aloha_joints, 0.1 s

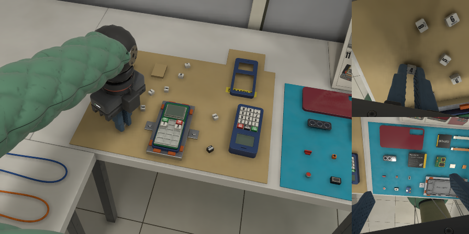R joints 92 20 -70 113 -80 108 -85, 593 81 1110, 0 0 -100, 0 -100 0, 110. L joints -32 104 12 110 94 -67 72, 617 611 820, 0 0 -100, 73 -68 0, 13. Torso joints 580. Base. Camera 98 547 1458, 64 -7 -77, -8 -100 2
[-0.556, 1.817, 0.213, 1.923, 1.647, -1.161, 1.249, 0.12, 1.603, 0.352, -1.216, 1.980, -1.398, 1.892, -1.482, 1.00, 0.580, 0.000, 0.000, 0.000]

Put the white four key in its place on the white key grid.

[-0.538, 1.813, 0.210, 1.927, 1.649, -1.176, 1.249, 0.10, 1.603, 0.352, -1.216, 1.980, -1.398, 1.891, -1.481, 1.00, 0.580, 0.000, 0.000, 0.000]
